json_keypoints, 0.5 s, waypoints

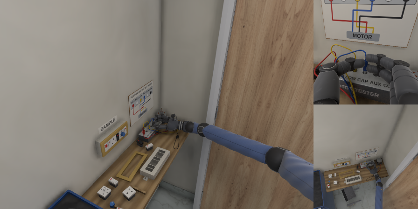R 1123 -83 942, 58 81 -1, 81 -58 3, 1, tips 0 -13 159, 15 9 160, -15 12 161. Base. Camera 55 254 1663, 84 -28 -47, -32 -95 1
{"arm": {"points": [1053.1, -180.5, 943.1, 1114.0, -76.5, 941.9, 1131.3, -88.8, 942.6], "thumb": [0.0, -13.1, 158.9], "index": [15.2, 8.7, 160.3], "middle": [-15.2, 12.5, 160.7]}, "base": [0.0, 0.0, 0.000]}

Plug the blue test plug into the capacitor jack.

{"arm": {"points": [1060.7, -170.8, 942.9, 1122.1, -67.3, 941.7, 1138.4, -78.9, 942.3], "thumb": [0.0, 5.8, 145.9], "index": [15.2, -6.1, 151.1], "middle": [-15.2, -4.5, 150.7]}}
